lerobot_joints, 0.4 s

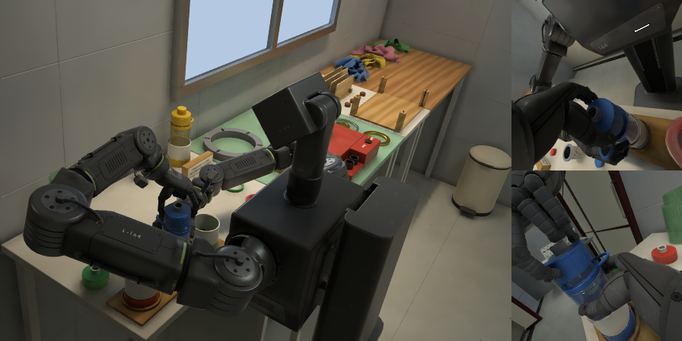R joints 64 56 -85 122 139 -28 3, 348 -5 923, -63 71 -31, 75 67 0, 61, tips 13 4 105, 20 78 105, 5 77 105, -8 35 48, -18 34 43. L joints 106 31 -94 111 136 -69 -62, 344 1 994, 0 0 -100, 71 71 0, 57, tips 15 -4 105, 20 -74 105, 5 -74 106, -9 -36 47, -18 -35 43. Torso joints 635. Base. Camera -254 817 1736, 39 -77 -51, -85 -52 13
{"right_j1.pos": 63.6, "right_j2.pos": 56.1, "right_j3.pos": -84.6, "right_j4.pos": 122.0, "right_j5.pos": 139.2, "right_j6.pos": -27.8, "right_j7.pos": 3.2, "right_grip.pos": 76, "right_thumb_x.pos": 13.4, "right_thumb_y.pos": 4.0, "right_thumb_z.pos": 104.8, "right_index_x.pos": 20.2, "right_index_y.pos": 77.6, "right_index_z.pos": 105.5, "right_middle_x.pos": 5.4, "right_middle_y.pos": 77.2, "right_middle_z.pos": 105.2, "right_ring_x.pos": -8.3, "right_ring_y.pos": 34.5, "right_ring_z.pos": 47.5, "right_little_x.pos": -18.1, "right_little_y.pos": 33.8, "right_little_z.pos": 43.2, "left_j1.pos": 105.9, "left_j2.pos": 31.1, "left_j3.pos": -94.0, "left_j4.pos": 111.3, "left_j5.pos": 136.0, "left_j6.pos": -69.0, "left_j7.pos": -61.9, "left_grip.pos": 71, "left_thumb_x.pos": 14.6, "left_thumb_y.pos": -4.2, "left_thumb_z.pos": 104.5, "left_index_x.pos": 20.5, "left_index_y.pos": -74.5, "left_index_z.pos": 105.0, "left_middle_x.pos": 5.0, "left_middle_y.pos": -73.8, "left_middle_z.pos": 105.6, "left_ring_x.pos": -9.0, "left_ring_y.pos": -36.1, "left_ring_z.pos": 47.2, "left_little_x.pos": -18.3, "left_little_y.pos": -34.8, "left_little_z.pos": 42.9, "t1.pos": 634.9, "forward.pos": 0.0, "left.pos": 0.0, "turn_left.pos": 0.0}

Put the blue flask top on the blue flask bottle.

{"right_j1.pos": 63.4, "right_j2.pos": 56.2, "right_j3.pos": -84.5, "right_j4.pos": 122.0, "right_j5.pos": 139.3, "right_j6.pos": -27.9, "right_j7.pos": 2.9, "right_grip.pos": 57, "right_thumb_x.pos": 14.4, "right_thumb_y.pos": 35.0, "right_thumb_z.pos": 100.0, "right_index_x.pos": 19.2, "right_index_y.pos": 62.2, "right_index_z.pos": 105.7, "right_middle_x.pos": 5.2, "right_middle_y.pos": 62.6, "right_middle_z.pos": 103.5, "right_ring_x.pos": -8.4, "right_ring_y.pos": 34.2, "right_ring_z.pos": 48.0, "right_little_x.pos": -17.8, "right_little_y.pos": 33.9, "right_little_z.pos": 43.2, "left_j1.pos": 111.8, "left_j2.pos": 36.2, "left_j3.pos": -99.5, "left_j4.pos": 119.6, "left_j5.pos": 129.9, "left_j6.pos": -54.7, "left_j7.pos": -40.6, "left_grip.pos": 83, "left_thumb_x.pos": 13.9, "left_thumb_y.pos": 1.2, "left_thumb_z.pos": 104.5, "left_index_x.pos": 20.6, "left_index_y.pos": -79.9, "left_index_z.pos": 105.0, "left_middle_x.pos": 5.0, "left_middle_y.pos": -79.8, "left_middle_z.pos": 105.4, "left_ring_x.pos": -9.1, "left_ring_y.pos": -35.2, "left_ring_z.pos": 48.0, "left_little_x.pos": -17.6, "left_little_y.pos": -34.0, "left_little_z.pos": 43.5, "t1.pos": 635.9, "forward.pos": 0.0, "left.pos": 0.0, "turn_left.pos": 0.0}
